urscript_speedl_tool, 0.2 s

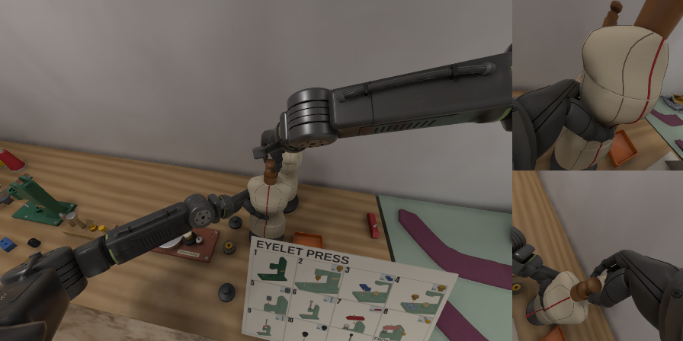R 36 341 349, 1 100 2, -34 -2 94, 14, tips 6 20 105, 20 54 106, 5 38 59, -9 35 52, -18 34 46. L 35 525 346, 86 47 -21, -24 0 -97, 58, tips 13 -7 105, 18 -81 107, 3 -74 106, -11 -76 103, -23 -76 91. Base. Camera 709, 0 73 69, 100 0 0

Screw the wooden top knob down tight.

speedl(in_tool([0.000, 0.000, 0.000, 0.00, 0.00, 0.00]), a=5) # right
rq_move(255) # right
set_thumb([0.010, 0.002, -0.002]) # right
set_index([-0.006, 0.000, 0.000]) # right
set_middle([0.000, 0.000, 0.000]) # right
set_ring([0.000, 0.000, 0.000]) # right
set_little([0.000, 0.000, 0.000]) # right
speedl(in_tool([0.000, 0.000, 0.000, 0.00, 0.00, 0.00]), a=5) # left
rq_move(120) # left
set_thumb([0.000, 0.000, 0.000]) # left
set_index([0.000, 0.000, 0.000]) # left
set_middle([0.000, 0.000, 0.000]) # left
set_ring([0.000, 0.000, 0.000]) # left
set_little([0.000, 0.000, 0.000]) # left
set_base([0.000, 0.000, 0.00])
